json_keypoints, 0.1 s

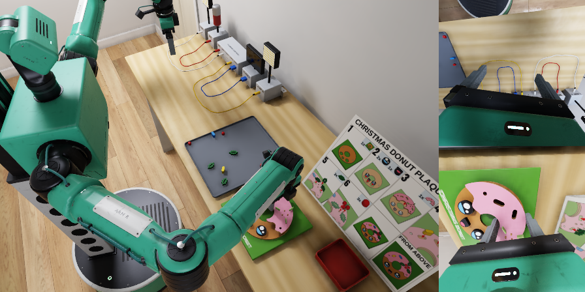R 662 -312 47, 0 0 -100, 92 40 0, 59. L 421 353 260, 0 0 -100, 0 100 0, 110. Base. Camera 425 -756 925, 9 63 -77, 98 -20 -6
{"right": {"points": [662.4, -312.0, 166.9, 625.4, -327.4, 47.0, 698.3, -296.0, 46.8]}, "left": {"points": [420.8, 353.3, 379.8, 420.6, 418.2, 259.7, 420.7, 288.2, 259.9]}, "base": [0.0, 0.0, 0.000]}

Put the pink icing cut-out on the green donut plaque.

{"right": {"points": [663.8, -312.7, 165.5, 632.1, -325.9, 45.6, 694.2, -299.1, 45.4]}, "left": {"points": [420.7, 353.4, 379.8, 420.5, 418.3, 259.7, 420.7, 288.3, 259.8]}, "base": [-0.1, 0.1, 0.000]}
